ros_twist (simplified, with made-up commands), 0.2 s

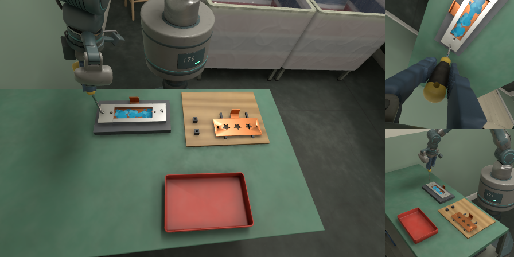R 383 -455 186, -9 -24 -97, 99 -9 -6, 29. Base. Camera 818 -426 604, -41 33 -85, 47 88 11

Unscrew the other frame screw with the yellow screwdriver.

twist: {linear: {x: -0.010, y: -0.037, z: 0.000}, angular: {x: -0.02, y: 0.03, z: -2.19}}
gripper: {position: 0.000}
cmd_vel: {linear: {x: 0.000, y: 0.000}, angular: {z: 0.00}}
